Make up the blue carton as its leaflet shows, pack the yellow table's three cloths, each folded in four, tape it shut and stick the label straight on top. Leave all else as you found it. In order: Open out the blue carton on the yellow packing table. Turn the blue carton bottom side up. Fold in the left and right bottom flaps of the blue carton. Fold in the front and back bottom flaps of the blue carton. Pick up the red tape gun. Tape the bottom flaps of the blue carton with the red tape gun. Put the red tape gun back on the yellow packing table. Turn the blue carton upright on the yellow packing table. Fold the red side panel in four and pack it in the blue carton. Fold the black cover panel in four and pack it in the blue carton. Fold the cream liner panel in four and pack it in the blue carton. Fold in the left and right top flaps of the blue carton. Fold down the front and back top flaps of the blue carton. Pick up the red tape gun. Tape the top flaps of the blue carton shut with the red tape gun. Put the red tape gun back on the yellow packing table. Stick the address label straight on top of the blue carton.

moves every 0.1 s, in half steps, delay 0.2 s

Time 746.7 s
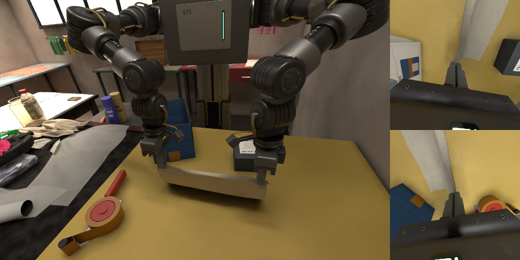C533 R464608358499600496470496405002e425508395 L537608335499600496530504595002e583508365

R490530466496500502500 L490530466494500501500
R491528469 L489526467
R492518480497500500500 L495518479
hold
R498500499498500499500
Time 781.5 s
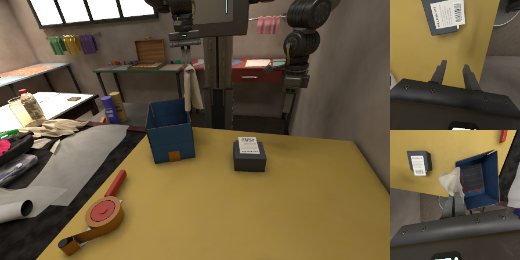C533 R490547430501599486400500490003e435457456 L578582399500600500549500587040e625481423

R474500519500534500500e490486507
R474500519500534500500e495474511
R474498519500532500500e493480510
R476498520500532500500e490492507
R476498517500532500500e488496506
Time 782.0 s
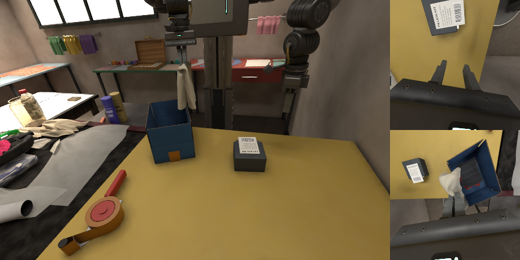C533 R484547434498599486401500517003e432453458 L578582399500600500549500587040e625481423

R476500517502532501500
R474500519502534501500
R474500519500534500500e491484509
R474498519500534500500e496474512
R476498520500532500500e492478511
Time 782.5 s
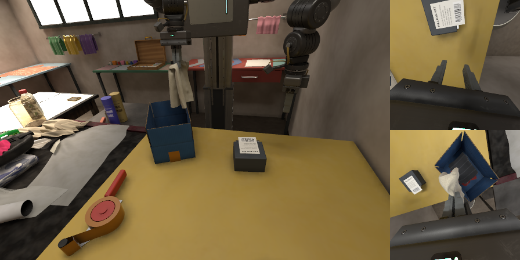C533 R478547439494599487411500545003e429452459 L578582399500600500549500587040e625481423

R476498520500534500500e489490509
R476498520500534500500
R476500517502534501500
R477500518502532501500
R476500520500532500500
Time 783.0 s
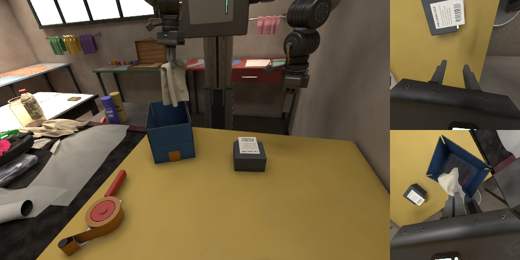C533 R472547444490599490427500569003e426449462 L578582399500600500549500587040e625481423

R476498520500534500500
R476498520500534500500
R476498520500532500500
R476500520500532500500
R474500519500534500500
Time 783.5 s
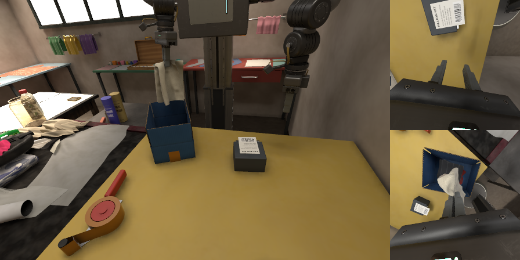C533 R465547449487599493453500588003e422449464 L578582399500600500549500587040e625481423

R476500517500534500500
R477498518500532500500e483494513
R476498520503532500500e482494514
R479498519503530500500e482496512
R486500512500522500500
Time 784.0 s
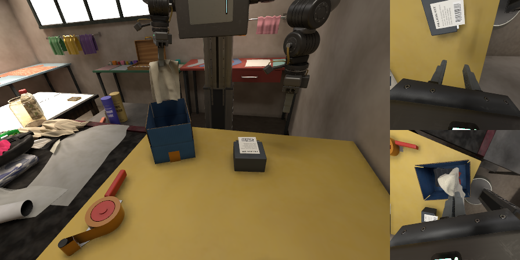C533 R459547453486599497478500597003e417448467 L578582399500600500549500587040e625481423

R494500505
hold
hold
hold
R500500500
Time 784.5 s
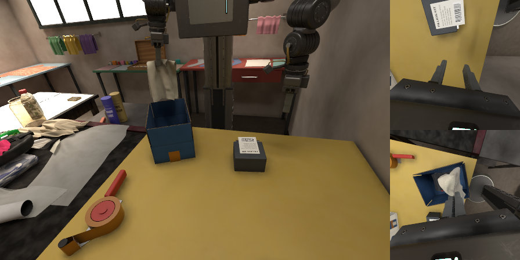C533 R457547455486599498487500599003e415448468 L578582399500600500549500587040e625481423

hold
hold
hold
hold
hold
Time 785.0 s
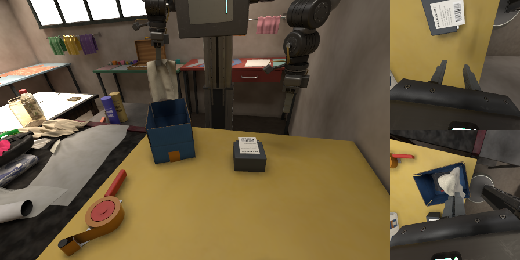C533 R457547454486599498487500599003e415448468 L578582399500600500549500587040e625481423

hold
hold
hold
hold
hold
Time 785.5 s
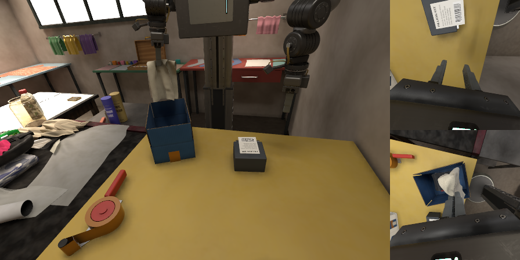C533 R457547454486599498487500599003e415448468 L578582399500600500549500587040e625481423

hold
hold
hold
hold
hold
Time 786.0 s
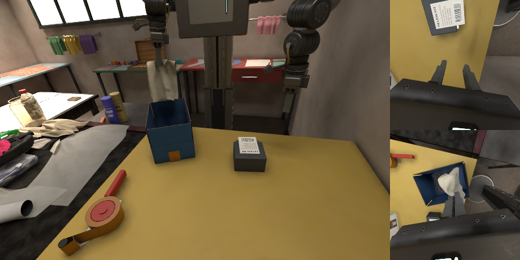C533 R457547454486599498487500599003e415448468 L578582399500600500549500587040e625481423

R500502500
R503518502
R505538503
R507548505499500502500
R505548503
R505548506500500503500
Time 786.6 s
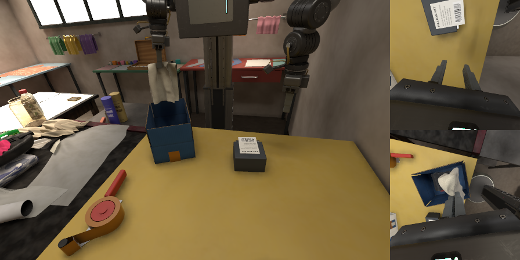C533 R458552455486599498487500599003e417454465 L578582399500600500549500587040e625481423

R505546506
R503546507
R500544510
R499542512
R499542512e504532491
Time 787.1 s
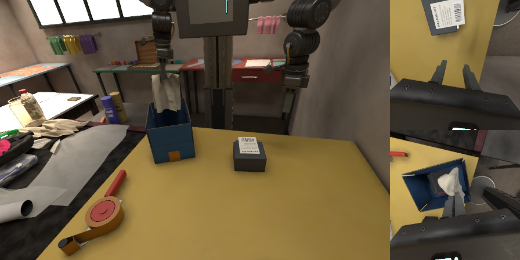C533 R459564456484599499487499599003e419464460 L578582399500600500549500587040e625481423

R497542510e506532492
R499542512
R499542512
R499542509
R498542506
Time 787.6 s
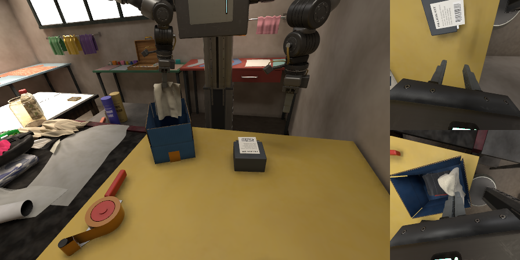C533 R459575459484599498487500599003e420473458 L578582399500600500549500587040e625481423

R499542504
R500542503
R500538500
R500524500
R500510500
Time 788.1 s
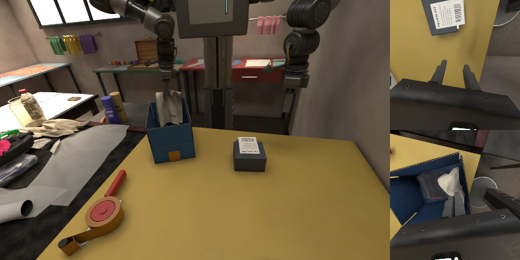C533 R459586460484599498487499599003e420483457 L578582399500600500549500587040e625481423

hold
hold
hold
hold
hold
hold
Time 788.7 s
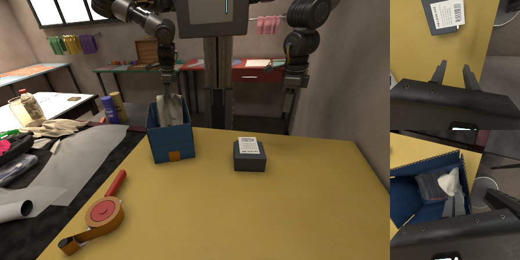C533 R459588460485599498487500599003e420484457 L578582399500600500549500587040e625481423

R501508491
R503516482
R503522475
R503522475
R502522477
R502522477
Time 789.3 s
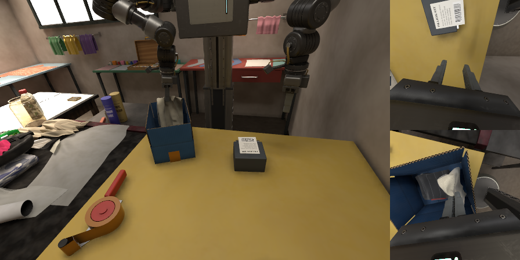C533 R459591456485599499487499599003e421487457 L578582399500600500549500587040e625481423

R502524477497500500500e511512495
R505524476
R505524476496500499500
R504524478
R502526477
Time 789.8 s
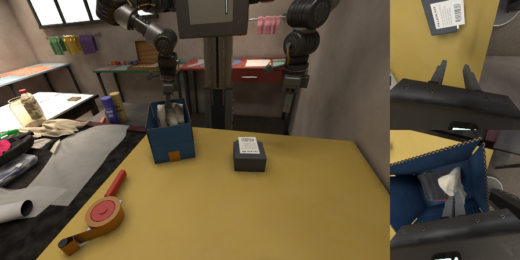C533 R460597450484599498487500599003e424491456 L578582399500600500549500587040e625481423

R502526477497500500500
R502524477
R504526478496500499500
R505526476494500498500
R503528475494500498500e502528504
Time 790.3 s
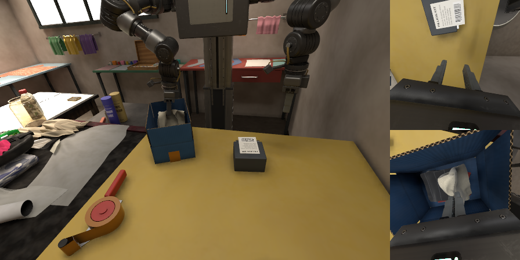C533 R461604444484599495487502599003e426497455 L578582399500600500549500587040e625481423

R503528475493500500500e497536508
R502528477491500499500e496538509
R502530477491500499500
R503530475491502499500
R503528475493500500500
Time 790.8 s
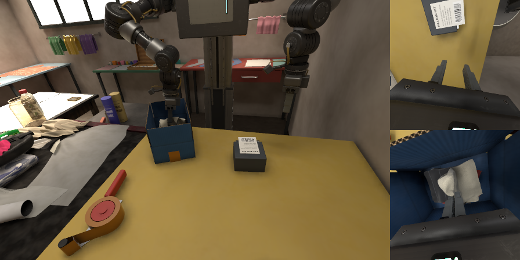C533 R462611438486598490487508599003e426505457 L578582399500600500549500587040e625481423

R504528478493500500500
R504528478491500499500
R504530478491500499500
R502530480491500499500
R502528480493500500500
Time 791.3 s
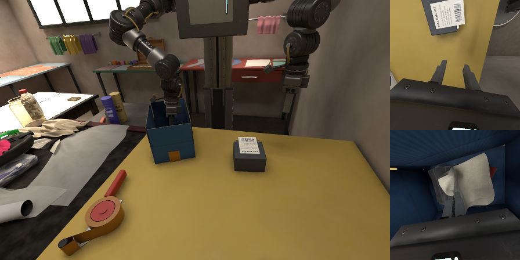C533 R462619432486598483487515598003e428511458 L578582399500600500549500587040e625481423

R502528480494500498500e498534513
R502530480491500499500
R501530481491500499500
R501526481491500499500
R501516488
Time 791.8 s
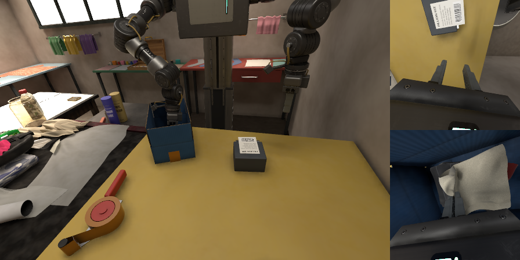C533 R463627427487596477487521597003e429518460 L578582399500600500549500587040e625481423

hold
hold
hold
R501508496
R501514491500500500522
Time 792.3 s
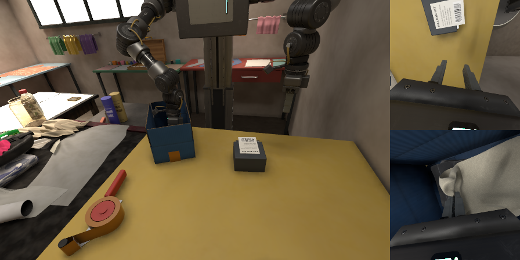C533 R463630425488596474487524596003e430520460 L578582399500600500549500587040e625481423

R503512490498500499500
R503504490496500499540
R501498491496500499540
R500494493496500499540
R499488494496500499527
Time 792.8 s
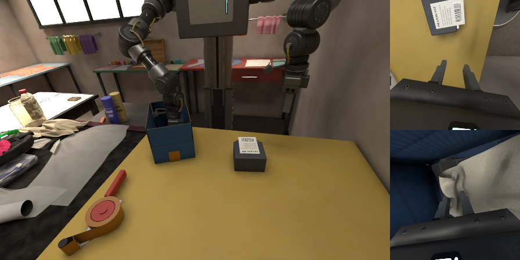C533 R464632422488595473487526596039e431521461 L578582399500600500549500587040e625481423

R500484500
R499476504504500501500
R500470507509500501500
R499468509509500501500
R499468509509500501500
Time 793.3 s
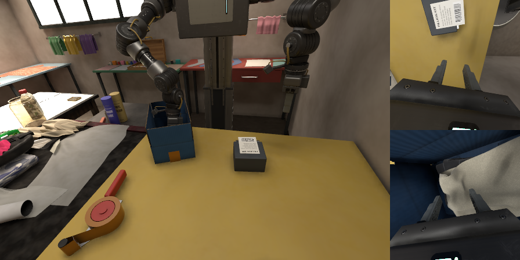C533 R464626422488596474487524596066e430518460 L578582399500600500549500587040e625481423

R497468510510500503500
R497466510510502503500
R498466513512500501500
R498464516512500501500
R497464518509500501500e496468492
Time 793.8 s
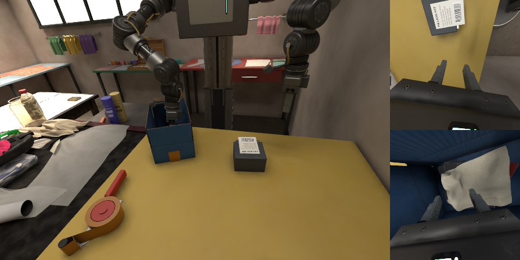C533 R463618425487597482487516598066e429512458 L578582399500600500549500587040e625481423

R498464520509500501500
R496464519510500503500
R497464518512500501500
R497464518512500501500
R497466518509500501500
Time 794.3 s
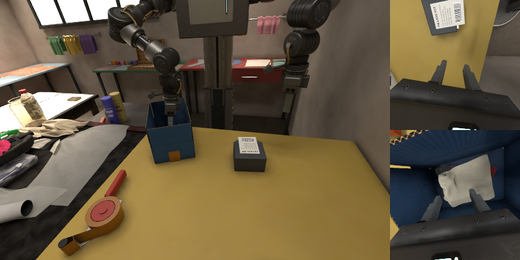C533 R463609430485598490487508599066e428505456 L578582399500600500549500587040e625481423

R500478510506500502500
hold
R500500503
hold
hold
